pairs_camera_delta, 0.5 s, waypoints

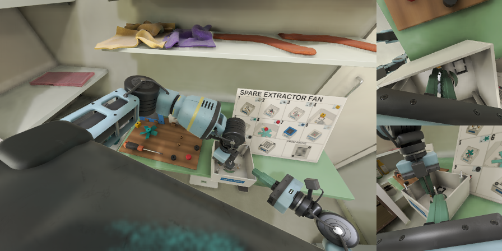R 255 177 472, -58 -41 71, 80 -44 40, 0. L 148 159 559, 0 67 74, 69 -54 48, 8. Base. Camera 1418, 0 -67 -74

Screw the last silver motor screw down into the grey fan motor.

R: position x=+1 y=+1 z=+1 rotation rx=-0.4 ry=+0.2 rz=-0.1 | L: position x=+0 y=+1 z=+1 rotation rx=-0.2 ry=+40.6 rz=+45.7 grip=-8 | base forward=+0 left=+0 turn_left=+0.0
